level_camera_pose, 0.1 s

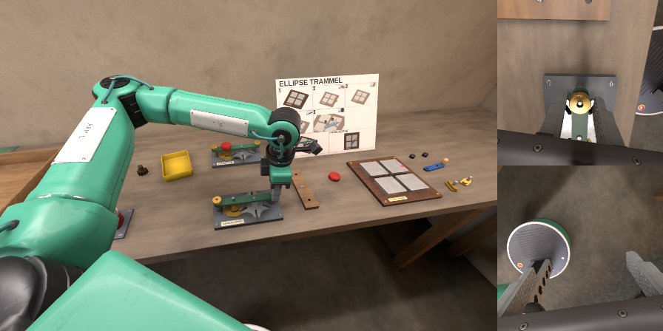R 527 71 -6, 0 100 0, 91 0 -41, 110. L 75 414 356, 0 100 0, 1 0 -100, 32. Base. Head 24 41. Camera 1332, 0 66 75, 100 0 0
R632518249500600500591500459110 L519604339500600500501500400032 B500500500 E500500

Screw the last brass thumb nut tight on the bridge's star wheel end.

L519603339500600500521500402039
